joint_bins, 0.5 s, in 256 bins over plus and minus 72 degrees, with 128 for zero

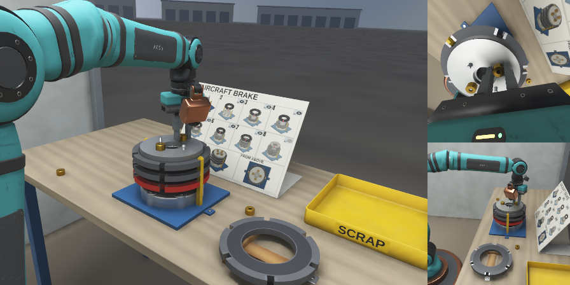R joints 7 3 95 0 82 132, 686 -79 176, 0 0 -100, 65 -76 0, 23. Camera -147 -336 482, 92 18 -35, 21 -98 4

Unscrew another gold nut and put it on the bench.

128 128 128 128 128 25 0
